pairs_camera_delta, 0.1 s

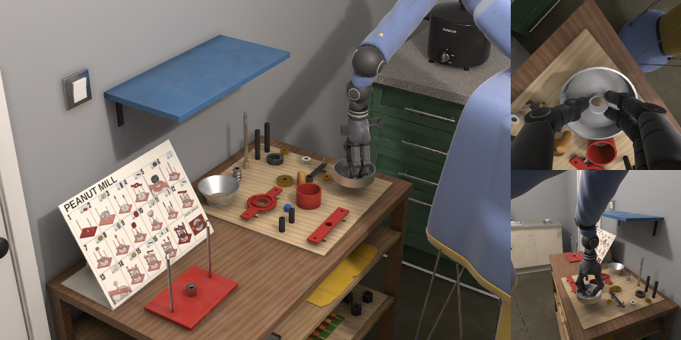R 303 -5 2430, 0 86 51, 21 50 -84, 24, tips 0 -23 176, 15 24 178, -15 25 178. Base. Camera 2129, -1 -86 -51

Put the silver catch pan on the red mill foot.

position x=+0 y=-3 z=-1 grip=-15 thumb thumb_x=+0 thumb_y=+12 thumb_z=-5 index index_x=+0 index_y=-9 index_z=-3 middle middle_x=+0 middle_y=-11 middle_z=-3
